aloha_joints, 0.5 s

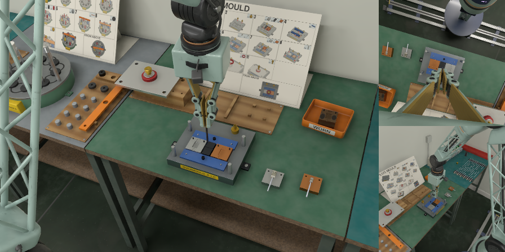R joints 12 22 125 1 34 -21, 595 -119 945, 0 1 -100, -15 99 1, 3. Torso joints 34. Base. Camera -55 -458 1672, 60 36 -72, 44 -90 -9
[0.210, 0.377, 2.178, 0.011, 0.592, -0.368, 0.02, 0.034, 0.000, 0.000, 0.000]

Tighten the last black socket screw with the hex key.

[0.212, 0.349, 2.208, 0.004, 0.587, -1.099, 0.00, 0.034, 0.000, 0.000, 0.000]
